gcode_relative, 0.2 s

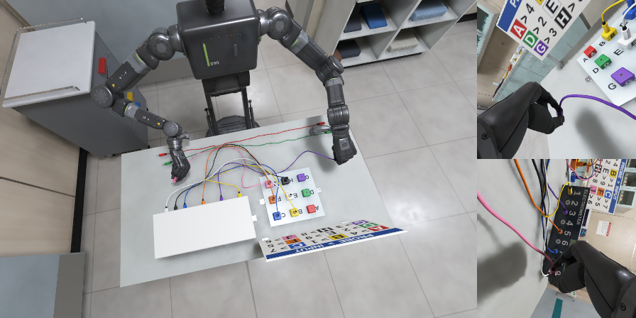R 440 -318 76, 58 -61 -54, 72 69 0, 3, tips 15 33 124, 17 58 126, 7 44 63, -10 42 57, -22 41 52. L 516 403 113, 4 20 -98, -100 -5 -5, 3, tips 15 -34 124, 16 -59 126, 7 -44 64, -10 -42 57, -22 -41 52. Base. Camera 770 -48 1003, -36 3 -93, 19 98 -5

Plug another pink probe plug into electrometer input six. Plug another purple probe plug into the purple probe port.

T1 G91 G1 X12.5 Y13.9 Z-0.5 A-0.3 B0.0 C7.7 S0.0
T2 G91 G1 X4.5 Y-24.1 Z4.4 A-7.6 B-0.3 C1.1 S0.0
